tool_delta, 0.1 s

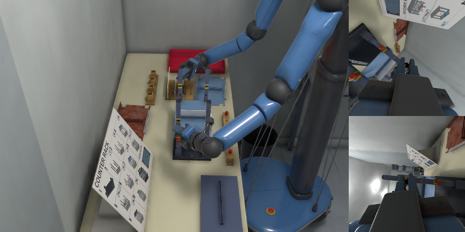R 24 1034 1574, -52 -12 -85, -26 97 2, 12. L 9 1033 1185, -53 32 78, -50 -87 2, 13. Base. Camera 1246, 0 63 78, 100 0 0

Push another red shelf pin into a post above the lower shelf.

R497498506500500500488 L496500505500500500487 B500500500
